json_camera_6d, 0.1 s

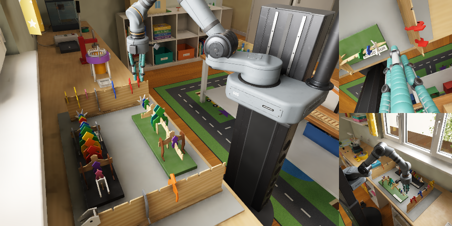R -151 -178 1153, -3 83 56, -73 -41 55, 24. Base. Camera 710, 0 -83 -56
{"arm": {"position": [-0.151, -0.178, 1.153], "rotation": [-0.683, 0.391, -0.617, -0.730, -0.405, 0.551], "gripper": 0.024}, "base": [0.000, 0.000, 0.000]}

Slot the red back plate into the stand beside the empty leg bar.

{"arm": {"position": [-0.158, -0.191, 1.173], "rotation": [-0.845, 0.286, -0.452, -0.535, -0.490, 0.688], "gripper": 0.024}, "base": [0.000, 0.000, 0.000]}
